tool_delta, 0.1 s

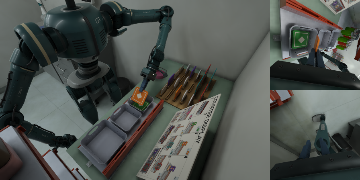R -446 943 404, 23 91 34, -72 -8 69, 30. L 21 541 533, -44 71 -56, -44 -71 -55, 5. Base. Camera 1509, -2 71 70, 100 3 0

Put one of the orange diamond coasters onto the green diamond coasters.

R500500500 L500499501500500500495
